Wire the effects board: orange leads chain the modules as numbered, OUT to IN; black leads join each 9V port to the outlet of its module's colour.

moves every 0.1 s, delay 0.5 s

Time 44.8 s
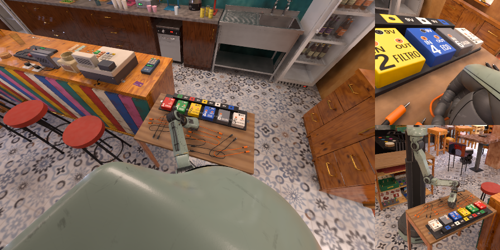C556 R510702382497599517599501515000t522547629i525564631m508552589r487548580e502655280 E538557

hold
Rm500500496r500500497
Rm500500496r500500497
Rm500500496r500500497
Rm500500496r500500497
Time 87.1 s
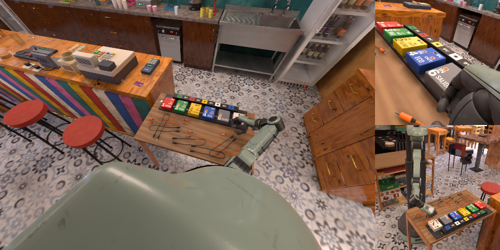C557 R584687366461591488471500596008t522537628i524575631m508552590r487549580e557641286 E538557

R489515499500501500500
R495513499
R498511500
R500507500
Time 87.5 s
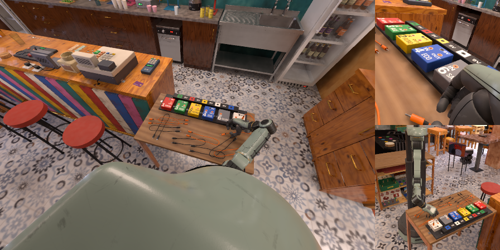C557 R576693365462592489473500596008t522537628i524575631m508552590r487549580e550646282 E538557

R501504500
hold
R500500500
hold
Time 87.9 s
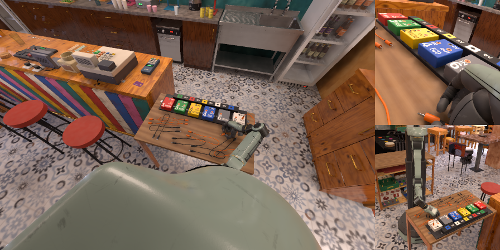C557 R570700364461592489475500597008t522537628i524575631m508552590r487549580e546649280 E538557

hold
hold
hold
hold
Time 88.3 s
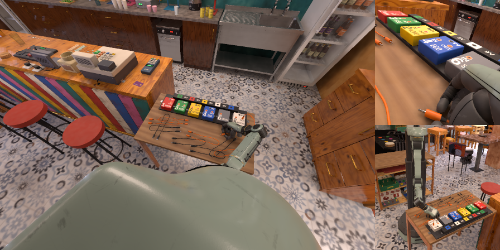C557 R570702365461592490475500597007t522537628i524575631m508552590r487549580e546649280 E538557

Rt500503500i500496500
Rt500504500i500495500
Ri500495500
Rt500503500i500495500
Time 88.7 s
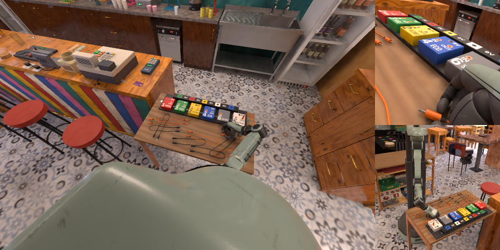C557 R570702365461592490475500597007t522537628i524575631m508552590r487549580e546649280 E538557

Ri501495500
Rt500503500i500498500
Rt500501499i500497498m500500499
Rt501504498i501494497m500500497r500500497
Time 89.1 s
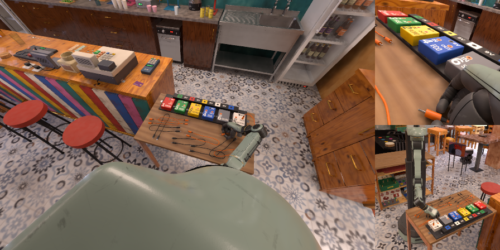C557 R570702365461592490475500597004t522539628i524572631m508552590r487549580e546649280 E538557

Rt501507497i502492496m500499496r500500496
Rm500500496
Ri501493497m500500496r500500497
Rt501507497m500500496r500500497
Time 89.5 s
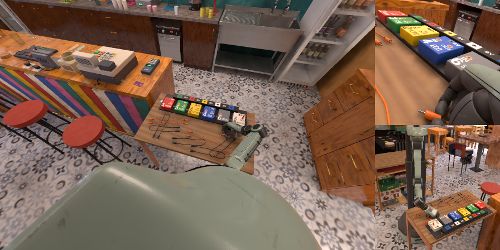C557 R570702365461592490475500597000t522542629i524568631m508552590r487549580e546649280 E538557

Rm500500496r500500497
Rt501508497i501493496m500500496r500501497
Rm500500496r500501497
hold
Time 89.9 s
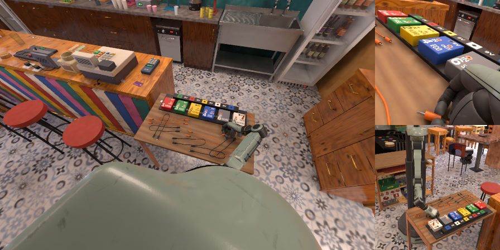C557 R570702365461592490475500597000t522542628i525567630m508552586r487549576e546649280 E538557

Rm500501497r500501497
R500499500
R500495500
R500487501501500499500m500501499r500501498
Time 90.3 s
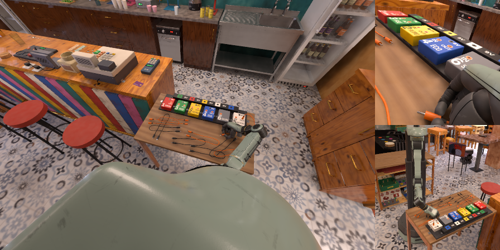C557 R570702365461592490475500597000t522542628i525566631m508552581r487549573e546649280 E538557

R499478503501500497500
R498472508503498492500
R496469514506497485500
R495469520508496479500
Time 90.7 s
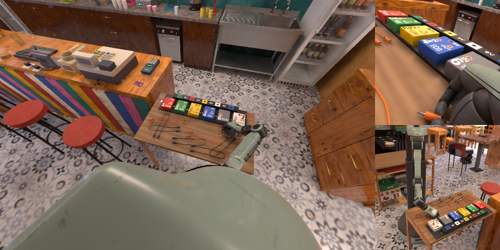C557 R570702365461592490475500597000t522542629i525566631m508553577r487550569e546649280 E538557

R494473523510495476500
R495476524511494474500
R495479523512494474500
R495481524513494474500
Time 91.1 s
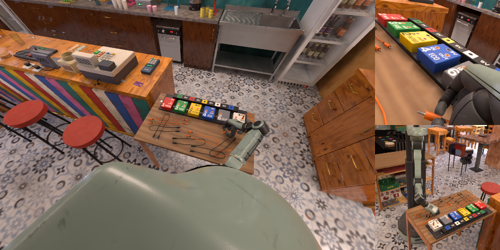C556 R570693366467594492474499596000t522542629i525566631m508554576r486551567e544650280 E538557

R495484523514494475500
R495485524514493475500
R496487523514493475500
R497488523515493475500
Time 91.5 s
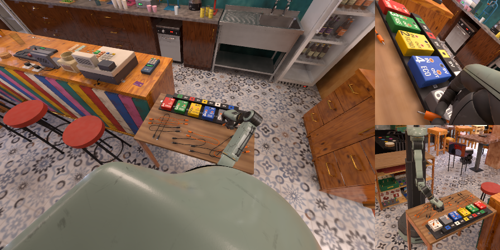C557 R570681376503600505466496594000t522542629i525566631m508554576r486551567e537652280 E538557

R497491523515492475500
R497494522515492476500
R498499522515492478500
R499502518513493481500
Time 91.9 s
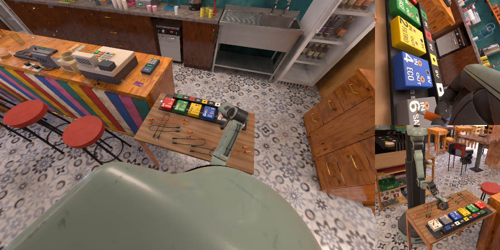C557 R569673388538588527455493589000t522542629i525566631m508554576r486551567e529655277 E538557

R500504512510496487500
R500504507506498493500
R500503502502499497500
hold
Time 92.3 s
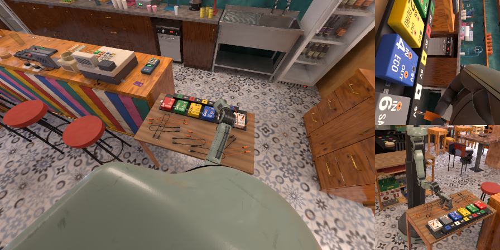C557 R569667399562561550442493581000t522542629i525566631m508554576r486551567e523658272 E538557

hold
hold
hold
hold
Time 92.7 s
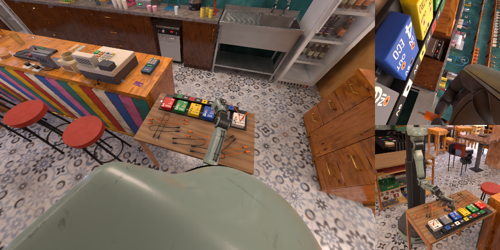C557 R569667406569538561435494576000t522542629i525566631m508554576r486551567e521658270 E538557

R500501500
R500506500
R500511500501499499500
R499518499
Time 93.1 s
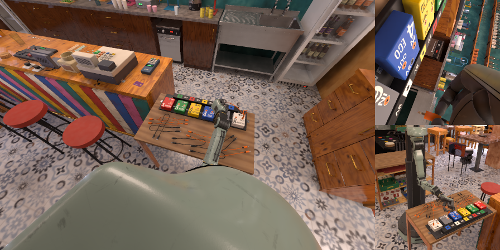C557 R569667406569538562435494576000t522542629i525566631m508554576r486551567e521659269 E538557

R499522499501500499500
R499520500501500499500
R500517500
R500513500
R500510499
